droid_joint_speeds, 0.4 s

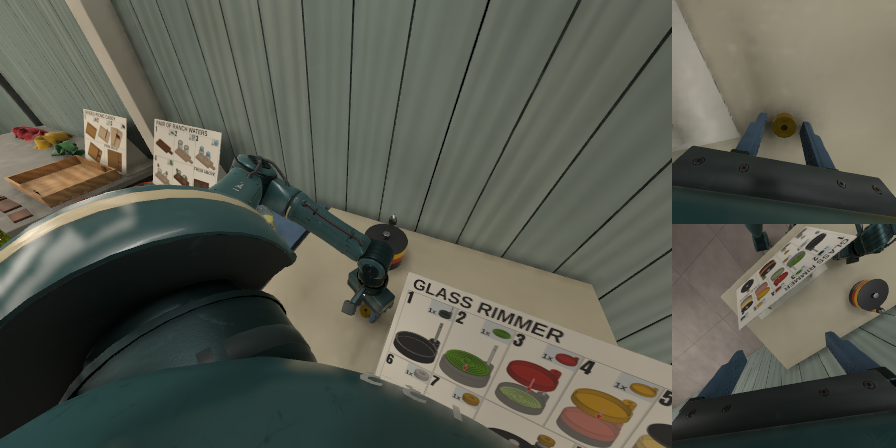R joints 141 7 -124 62 -35 97 -138, 478 -61 1342, 0 0 -100, 0 100 0, 110. L joints 67 58 -103 119 62 -69 64, 335 238 859, 0 1 -100, 5 100 1, 47. Torso joints 485. Base. Head 50 41. Camera 84 64 1421, 49 57 -66, 76 -65 0

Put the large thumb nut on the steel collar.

[0.00, 0.00, 0.00, 0.00, 0.00, 0.00, 0.00, 0.00, -0.01, -0.01, 0.00, -0.02, -0.01, 0.01, 0.00, 0.57, 0.000, 0.000, 0.000, 0.000, 0.00, 0.00]
